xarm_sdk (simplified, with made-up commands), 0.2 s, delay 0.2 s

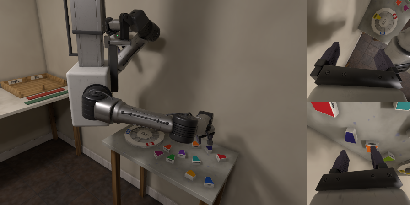R 619 -69 873, 21 27 -94, -96 -11 -25, 59. L 130 374 1296, 50 -4 -87, -39 -90 -18, 94. Base. Camera 181 -1030 1534, 12 91 -41, 99 -11 5
right.set_servo_cartesian([619.1, -69.0, 873.1, -165.2, 13.8, -80.0])
right.set_gripper_position(531)
left.set_servo_cartesian([130.1, 374.1, 1296.4, -168.2, -27.7, -29.1])
left.set_gripper_position(850)
base.move(0.0, 0.0, 0.0)

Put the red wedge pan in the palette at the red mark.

right.set_servo_cartesian([693.9, -131.9, 854.2, -176.6, 21.8, -90.7])
left.set_servo_cartesian([129.5, 374.3, 1297.3, -168.2, -27.7, -29.1])
base.move(0.1, -0.1, 0.0)
